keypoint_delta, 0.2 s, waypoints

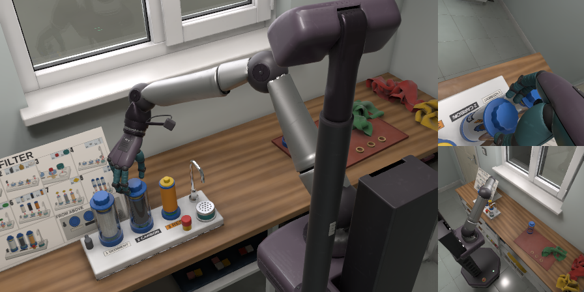R -271 861 971, 0 100 1, -49 1 -87, 56, tips 15 11 124, 24 82 125, 6 82 126, -10 40 66, -21 39 59. Base. Camera 1868, -2 61 79, 100 4 0

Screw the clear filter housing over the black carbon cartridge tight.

R500501502477501511527499484t500500500i500500500m500500500r500500500l499500499 B500500500
